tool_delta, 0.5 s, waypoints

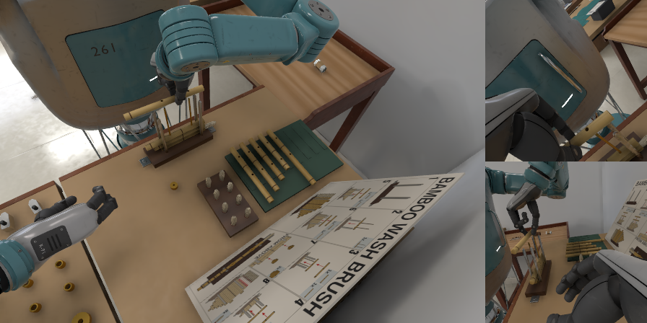R -236 453 201, -22 65 73, 96 0 29, 28, tips 15 26 124, 24 68 126, 6 68 125. L -106 415 428, -1 100 2, 61 2 -79, 2, tips 15 -35 124, 17 -58 125, 7 -45 63. Base. Camera 586, 7 84 54, 100 -9 0

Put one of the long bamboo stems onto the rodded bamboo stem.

R500500500t500500500i500500500m500500500 L501501546504496492498t502485495i501514495m500500500 B500500500
